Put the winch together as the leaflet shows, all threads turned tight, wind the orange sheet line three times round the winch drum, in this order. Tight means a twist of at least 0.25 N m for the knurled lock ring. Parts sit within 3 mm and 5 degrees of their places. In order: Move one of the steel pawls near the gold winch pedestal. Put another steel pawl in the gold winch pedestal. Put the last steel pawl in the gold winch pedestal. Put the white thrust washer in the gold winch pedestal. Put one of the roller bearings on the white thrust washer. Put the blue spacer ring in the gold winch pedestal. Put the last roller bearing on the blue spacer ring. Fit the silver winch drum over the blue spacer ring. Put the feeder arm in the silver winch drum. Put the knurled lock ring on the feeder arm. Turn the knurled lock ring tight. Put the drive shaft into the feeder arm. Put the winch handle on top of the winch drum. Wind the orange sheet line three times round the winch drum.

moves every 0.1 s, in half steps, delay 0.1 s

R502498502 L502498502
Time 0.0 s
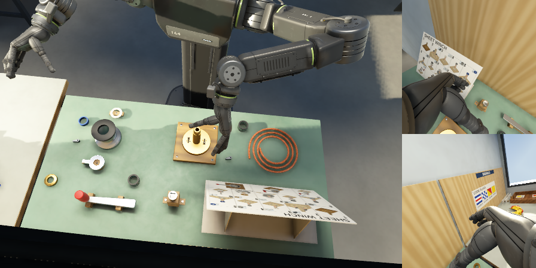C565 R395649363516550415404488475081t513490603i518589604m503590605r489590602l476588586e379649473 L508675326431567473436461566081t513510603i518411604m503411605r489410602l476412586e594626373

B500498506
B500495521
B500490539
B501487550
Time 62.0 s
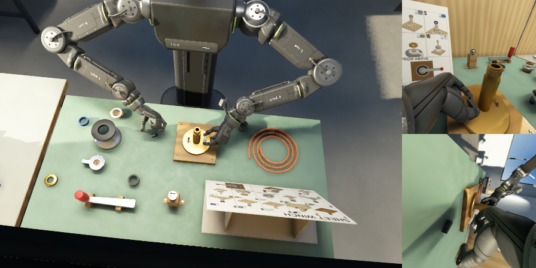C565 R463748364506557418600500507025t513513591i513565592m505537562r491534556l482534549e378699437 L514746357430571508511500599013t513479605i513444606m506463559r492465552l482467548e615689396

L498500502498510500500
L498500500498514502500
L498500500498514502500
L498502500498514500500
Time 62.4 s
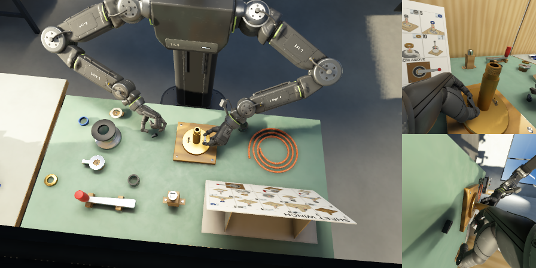C565 R463748364506557418600500507025t513513591i513565592m505537562r491534556l482534549e378699437 L514746357430571511517501599013t513479605i513444606m506463559r492465552l482467548e615689396

L498506502498512500500
L498510502498508500500
L500516502
L500518502
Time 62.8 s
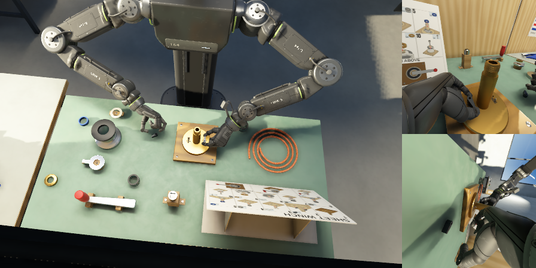C565 R463748364506557418600500507025t513513591i513565592m505537562r491534556l482534549e378699437 L513748357431571514522502597013t513479605i513444606m506463559r492465552l482467548e615689395

L500516502
L500512502
hold
hold
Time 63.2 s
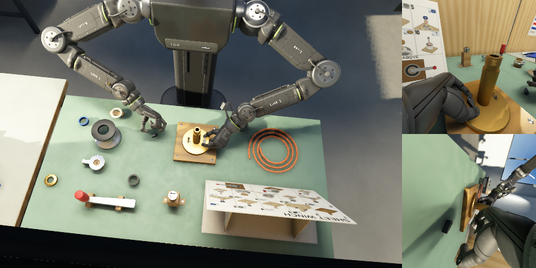C565 R463748364506557418600500507025t513513591i513565592m505537562r491534556l482534549e378699437 L513750357431571514522502597013t513479605i513444606m506463559r492465552l482467548e614690395

hold
R498498500508508500500 Lt500498499i500502499
R496494498516514500500 Lt500499500i500501500
R494492496526522498500 Lt500501500i500499500
R492490494532528495500 Lt500502500i500499500
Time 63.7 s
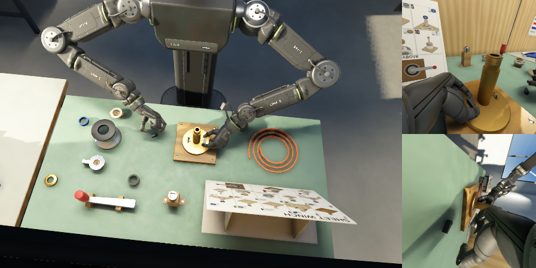C565 R462747364502562421600499502025t513513591i513565592m505537562r491534556l482534549e379699435 L513750357431571514522502597013t514479605i513443606m506463559r492465552l482467548e614690395

R490492494536532493500 Lt500503500i500498500
R490490494536534493500 L500498502t500503500i500497500
R488490494536534491500 L504488502t499506500i500494500m500500501r500500501
R488490492536532491500 L510476500t499507500i500493500m500500502l500500501e506472498
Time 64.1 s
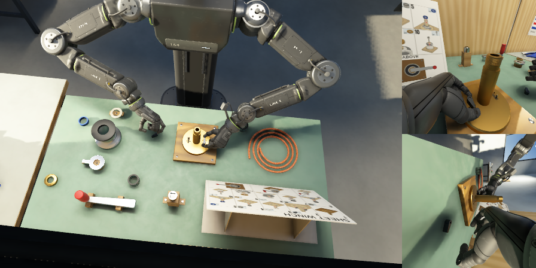C565 R460747363492576436599497484025t513513591i513565592m505537562r491534556l482534549e379699432 L513750357431571514522502597017t514482605i513441606m506463559r492465552l482467548e614690395

R488490492536532489500 L526462496t499504500m500500503r500500502e516460510
R488490492536532487500 L544452489l500500502e526446522
R486490492536534485500 L556436481500502502500e531432529
R486492492536534485500 L557422473r500500501e526416526
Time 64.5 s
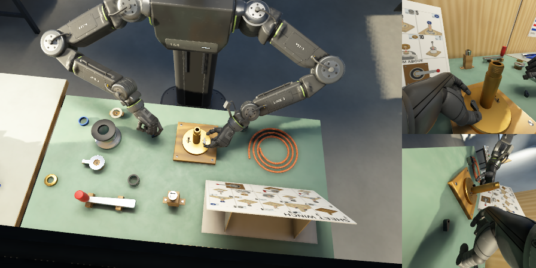C565 R458746362487588455594496466025t513513591i513565592m505537562r491534556l482534549e380698429 L518744356431571514522502597025t513487605i513435606m506463562r492466554l482467549e618682398

R486492492534534483500 L551406461502504502500
R486492492532532483500 L545398453502504504500r500501501
R488494494526526486500 L535412457
R492494496518518490500 L527432465e494422504
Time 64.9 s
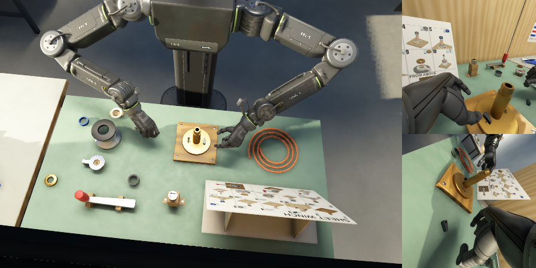C565 R456745361489596475585496448025t513513591i513565592m505537562r491534556l482534549e380697427 L526729349430570516524501597025t513487605i513435606m506463562r492466555l482467550e620665400

R494496498512512492500 L520452478e496456506
R496498498510510494500 L518460482e500482510
R496498500510510494500 L516462484500502502500e506498514
R496498498508510494500 L514464486e510512516
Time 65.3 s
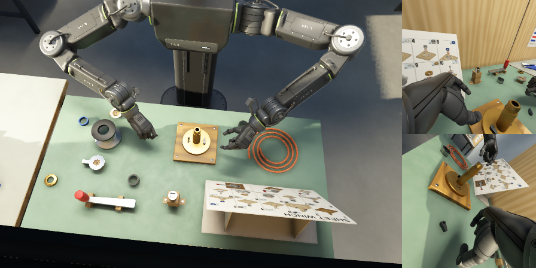C565 R455744361492598484581497441025t513513591i513565592m505537562r491534556l482534549e380697426 L530721345430569516524502597025t513487605i513435606m506463562r492466555l482467550e620660402

R494496498510512492500 L518458484500504504500e516530522
R490496496516518488500 L538442473502504506500e523548532
R486494494524526484500 L565432469504506508500e527552544
R484494494528530477500 L598440478504510510500e529544557
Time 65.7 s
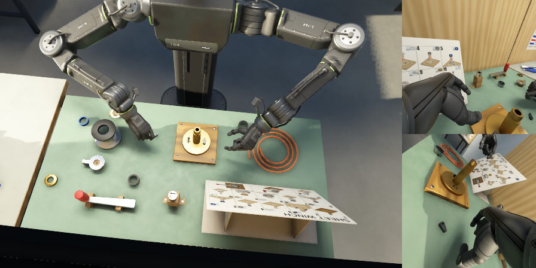C565 R454744360496600491575497434025t513513591i513565592m505537562r491534556l482534549e380697426 L534714341429568518526501597025t513487605i513435606m506463562r492466555l482467550e623666407

R484494494528532475500 L614464498504512514500
R484494494526532474500 L617498530504514514500
R484498494523532472500 L607526556504512514500
R490508498523532472500 L591544576504510512500
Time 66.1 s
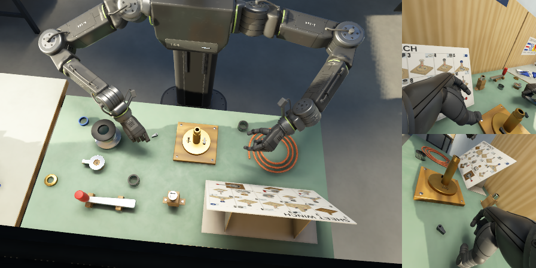C565 R452743360510599506562498422025t513513591i513565592m505537562r491534556l482534549e379696428 L552709341426562524532500595025t513487605i513435606m506463562r492466555l482467550e628672419

R496516502522530474500 L574548581504508510500
R506524508514522482500 L551542569
R512528510508514488500 L533532549502504504500
R512524510 L517522532
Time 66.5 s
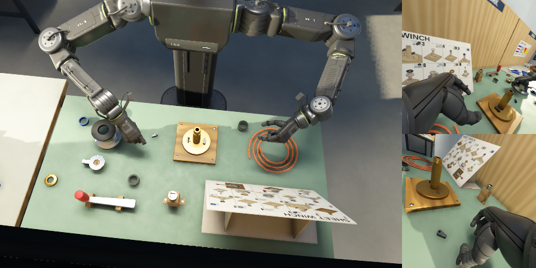C565 R452746360525596514549500413025t513513591i513565592m505537562r491534556l482534549e379697429 L564716353423558528535501594025t513487605i513435606m506463562r492466555l482467550e630676431

R510518508 L508512518
L504506510
hold
hold
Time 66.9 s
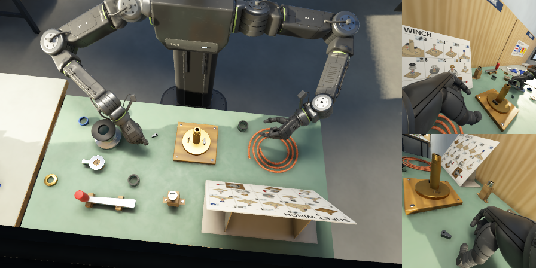C565 R454749361527595514547500412025t513513591i513565592m505537562r491534556l482534549e380698430 L566718356423557529536501593025t513487605i513435606m506463562r492466555l482467550e630676433

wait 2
Rt500500501i500502502
Rt501495508i499508509
Rt501487513i499516512
Rt501480511i500520509
Rt501482505i501512504
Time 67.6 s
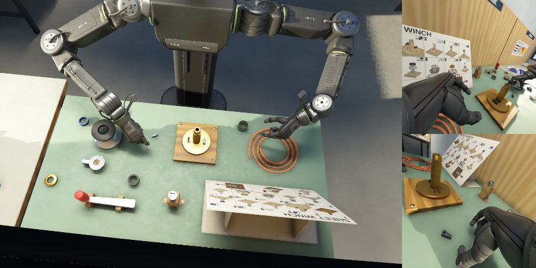C565 R454749361527595514548500412040t514505601i512578603m505537562r491534556l482534549e380698430 L566718356423557529536500593025t513487605i513435606m506463562r492466555l482467550e630676433

Rt499489501i501507500
Rt498496500
Rt498498499
Rt499502500i500499500l501499501
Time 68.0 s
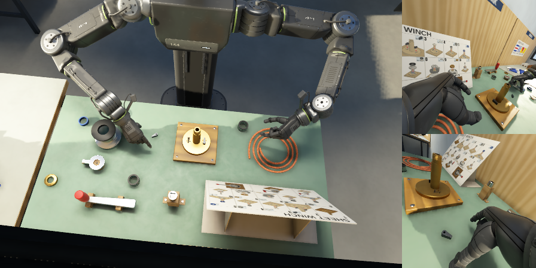C565 R454749361527595514548500412059t513491604i513588604m505537562r491534556l482534549e380698430 L566718356423557529536500593025t513487605i513435606m506463562r492466555l482467550e630676433

Rt500507501i500493501
Rt500512501i500488501
Rt500515501i500490500
Rt500513500
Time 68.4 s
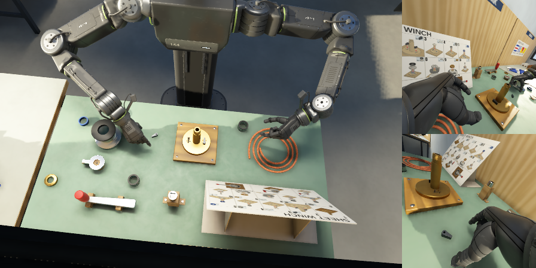C565 R454749361527595514548500412042t513502605i513575606m505537562r491534556l482533550e380698430 L566718356423557529536500593025t513487605i513435606m506463562r492466555l482467550e630676433

Rt500512500i500493499
Rt500513500i500490500
Rt500512500i500489500
Rt500505500i500492500
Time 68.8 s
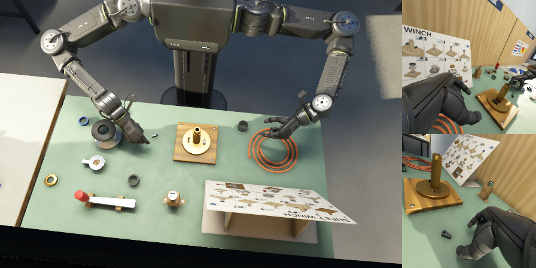C565 R454749361527595514548500412022t513517605i513565606m505537562r491534556l482533550e380698430 L566718356423557529536500593025t513487605i513435606m506463562r492466555l482467550e630676433

Rt500503499i500495499r500500499
Rt499500500i500497500r501500500
Rt500501500i500497500
Rt500498500i499500500
Rt500501500i500499500
Rt500506499i500494499r499500499l500500499
Rt500502500i500498500r499500500l500501500
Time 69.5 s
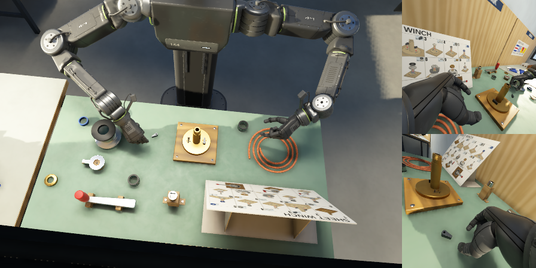C565 R454749361527595514548500412017t513519604i513560605m505537562r492534556l482533550e380698430 L566718356423557529536500593025t513487605i513435606m506463562r492466555l482467550e630676433

Rt500504499i500496499
Rt500498500i500502500l500500501
hold
Rt500498501
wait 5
R506508506
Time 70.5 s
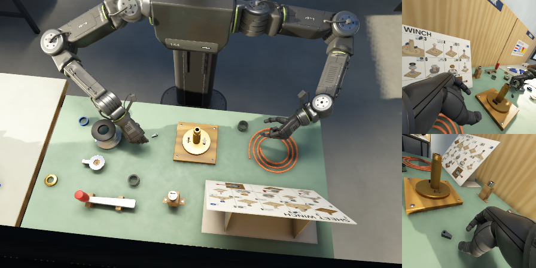C565 R454749361527595514548500412014t513521605i513558605m505537562r491534556l482533551e380698430 L566718356423557529536500593025t513487605i513435606m506463562r492466555l482467550e630676433

R518518514500498500500
R530530521
R538538525
R536538523500498500500
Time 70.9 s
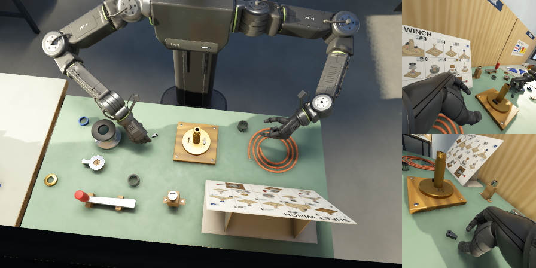C565 R458753364527595515548500412014t513521605i513558605m505537562r491534556l482533551e381701429 L566718356423557529536500593025t513487605i513435606m506463562r492466555l482467550e630676433

R530530519
R520518514
hold
hold
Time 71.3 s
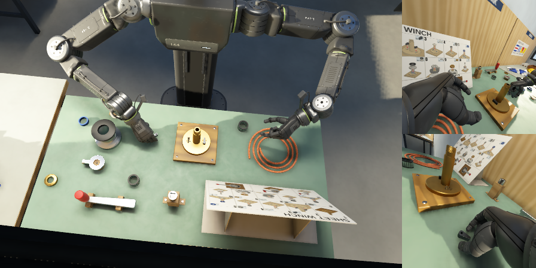C565 R462757366527595515549500413014t513521605i513558605m505537562r491534556l482533551e383704429 L566718356423557529536500593025t513487605i513435606m506463562r492466555l482467550e630676433

R500502504
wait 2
Rt500505500i499498501
Rt500506500i499497500
Ri500496500
Rt500506500i501494500
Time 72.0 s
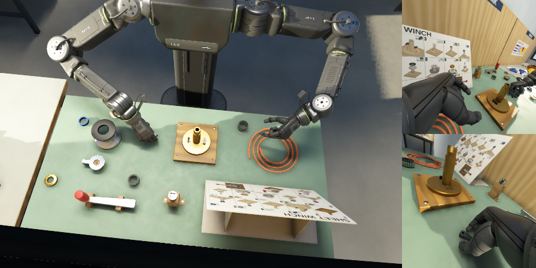C565 R462757366527595515549500413011t513523605i512556605m505537562r491534556l482533551e383704429 L566718356423557529536500593025t513487605i513435606m506463562r492466555l482467550e630676433

R500502500t500506499
Rt500507499i500495500
Rt500507499i501494500
Ri500494500
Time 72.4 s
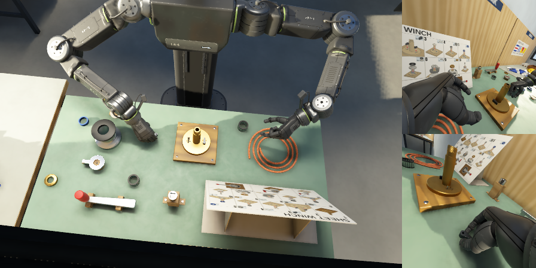C565 R462757366527595515549500413003t513528605i513551606m505537562r491534556l482533551e383705429 L566718356423557529536500593025t513487605i513435606m506463562r492466555l482467550e630676433

Rt499504500i500494500
Rt500502499i501496498r500500499l500500499
Ri501497498m500500499r500500498l500500498
Rm500500498 L498498502
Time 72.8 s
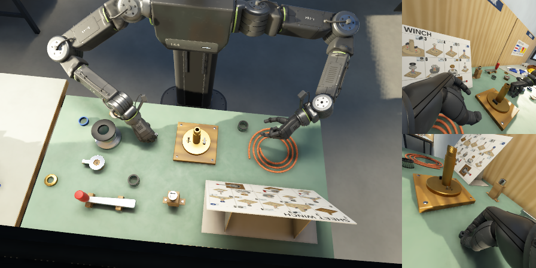C565 R462757366527595515549500413000t513530605i513548606m505537562r491534555l482533550e383705429 L566718356423557529536500593025t513487605i513435606m506463562r492466555l482467550e630676433

Rr500500498l500500498
hold
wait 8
R500498502
R500488502
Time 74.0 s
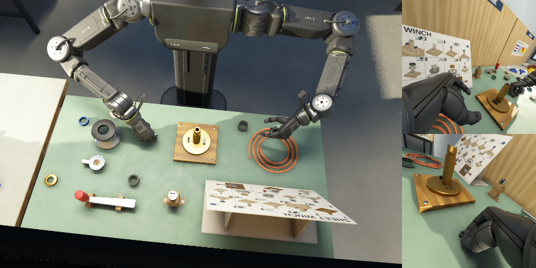C565 R462757366527595515549500413000t513530604i514548605m505537560r491534553l482533548e383705429 L566718356423557529536500593025t513487605i513435606m506463562r492466555l482467550e630676433

R500476500500496500500
R506468492500486500500
R512472484500472500500
R518480478500462500500
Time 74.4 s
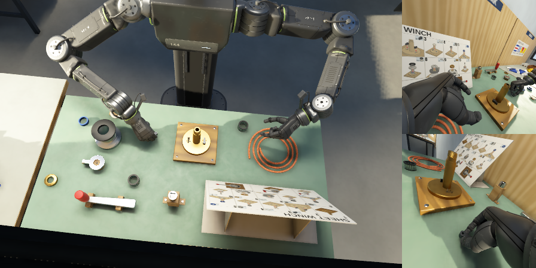C565 R463753365526595517554500416000t513530604i514548605m505537560r491534553l482533548e383703426 L566718356423557529536500593025t513487605i513435606m506463562r492466555l482467550e630676433

R520490476500456500500
R522496474500452498500
R522498474500452498500
R521500472500452500500
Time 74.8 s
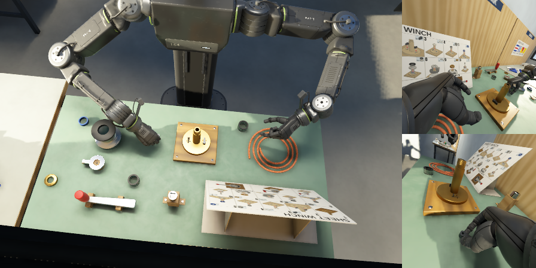C565 R466752361521595523574500433000t513530604i514548605m505537560r491534553l482533548e387705418 L566718356423557529536500593025t513487605i513435606m506463562r492466555l482467550e630676433

R520502476500454500500
R516506480500464500500
R512510486498472500500
R508516492498482500500
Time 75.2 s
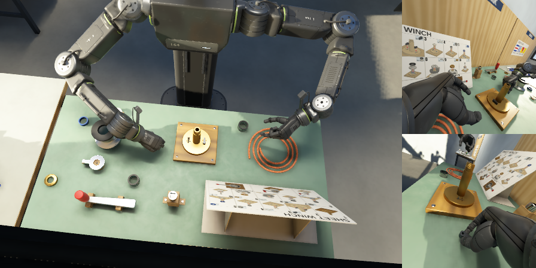C565 R469753357515595528587500451000t513530604i514548605m505537560r491534553l482533548e393707411 L566718356423557529536500593025t513487605i513435606m506463562r492466555l482467550e630676433

R504520496498488500500
R502520500
R500518500t501503499m500500499
hold
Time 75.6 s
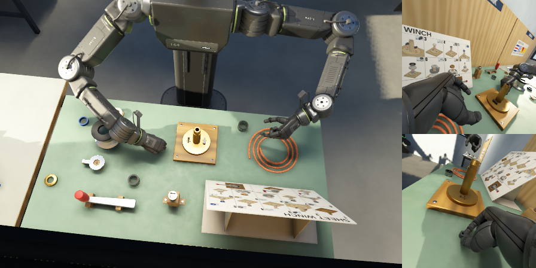C565 R469756356513595528590500456000t513530604i514548605m505537560r491534553l482533548e395708409 L566718356423557529536500593025t513487605i513435606m506463562r492466555l482467550e630676433

hold
hold
hold
Rt500501500i500499500
Rt500499500i500501500
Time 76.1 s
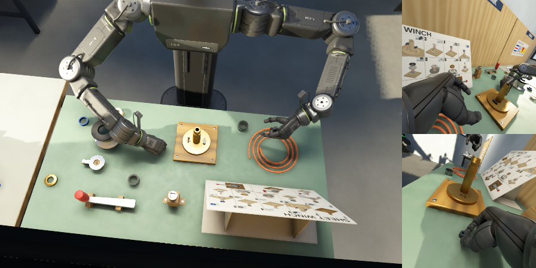C565 R469757356513595528590500456000t514530604i514548605m505537559r491534553l482533548e395709409 L566718356423557529536500593025t513487605i513435606m506463562r492466555l482467550e630676433

hold
Rt500498500i500502500
Rt500497500i500503500
Rt500495500i499505500
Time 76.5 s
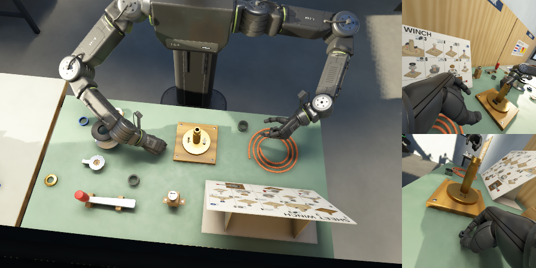C565 R469757356513595528590500456003t514528604i514550605m505537559r491534553l482533548e395709409 L566718356423557529536500593025t513487605i513435606m506463562r492466555l482467550e630676433

Rt500488500i499513500m500500502r500500501l500500501
Rt499482500i499519499r500500502
Rt499482500i499518499
Rt499492500i499513499m500500502l501500501
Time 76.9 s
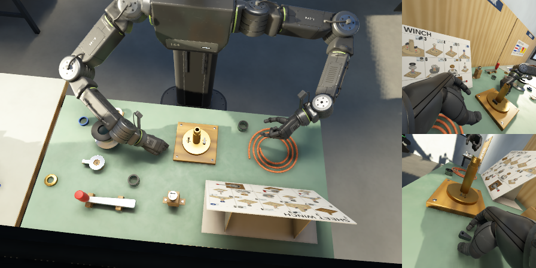C565 R469757356513595528590500456027t513512604i513567605m505537561r492534555l482533549e395709409 L566718356423557529536500593025t513487605i513435606m506463562r492466555l482467550e630676433

Ri500500501r500500501
Ri500495501
Rl500500501
Rt500503500i500497500
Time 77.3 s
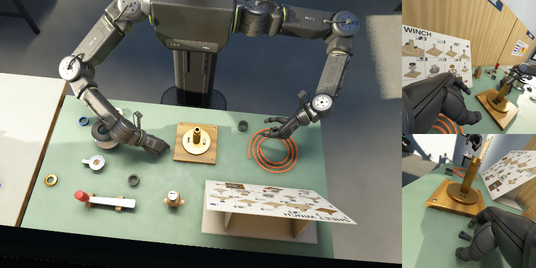C565 R469757356513595528590500456029t513510604i512567605m505537562r492534555l482533550e395709409 L566718356423557529536500593025t513487605i513435606m506463562r492466555l482467550e630676433

Rt500504500i500497500
Rt501509499i501493499m500500498r500500498l500500499
R498492500t500513499i501488499m500500497l501500498
R496480496t500512499r500500497
R490466482t499496501i499505501m500500502r500500501l500500501
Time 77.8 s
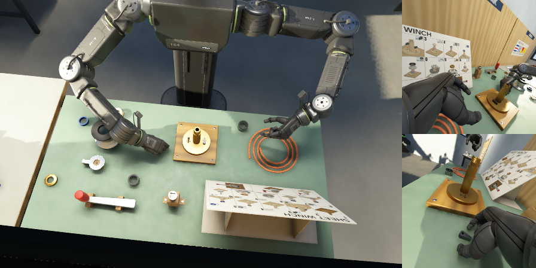C565 R469757356513595528590500456015t513520603i513558605m505537560r492534554l482533549e395708409 L566718356423557529536500593025t513487605i513435606m506463562r492466555l482467550e630676433

R481456466m500500502
R475454460502508498500
R473458466506520496500t500496500m500500501
R476470482508532494500e480482510
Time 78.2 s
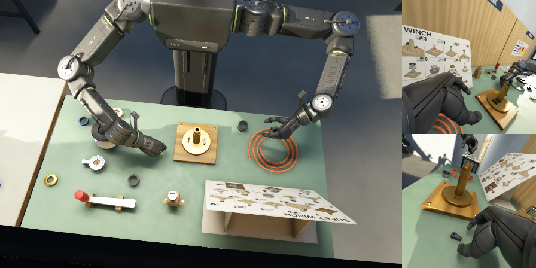C565 R467750351514595528589500454023t512515605i512565606m505537562r492534555l482533550e395706407 L566718356423557529536500593025t513487605i513435606m506463562r492466555l482467550e630676433

R480480498510540492500
R482488510510544492500
R484492516510546490500
R486494518508546488500
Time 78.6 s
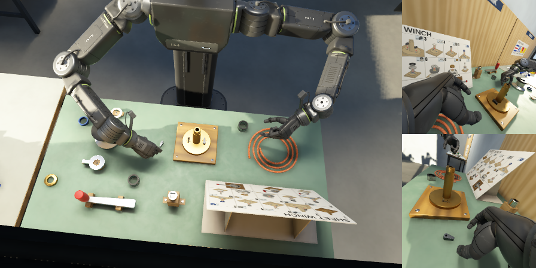C565 R464747350525593529577500436025t512514604i512565606m505537563r492534555l482533550e390704412 L566718356423557529536500593025t513487605i513435606m506463562r492466555l482467550e630676433

R486494518508546488500
R486496518508546488500
R486496518508546488500
R486496518506546488500
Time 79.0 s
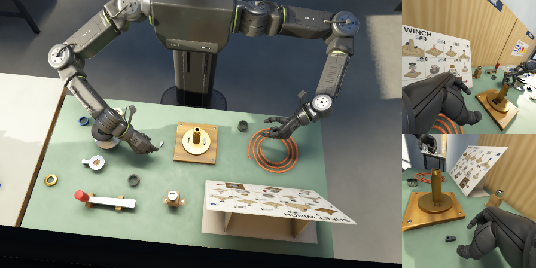C565 R462746352538589525557499418025t512514604i512565606m505537563r492534555l482533550e385702420 L566718356423557529536500593025t513487605i513435606m506463562r492466555l482467550e630676433

R486496518506546488500
R486496520506546486500
R488496522504546486500
R488494522504546486500
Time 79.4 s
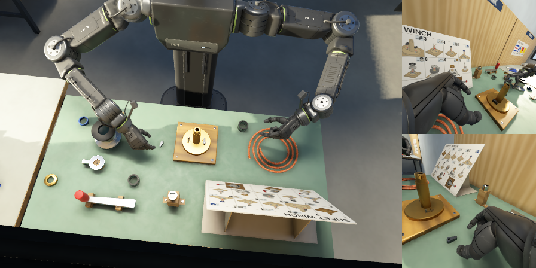C565 R460745355549586516533499406025t512514604i512565606m505537563r492534555l482533550e381701427 L566718356423557529536500593025t513487605i513435606m506463562r492466555l482467550e630676433

R488494520504546486500
R488496520504546486500
R490496520502546486500
R488496522502546486500
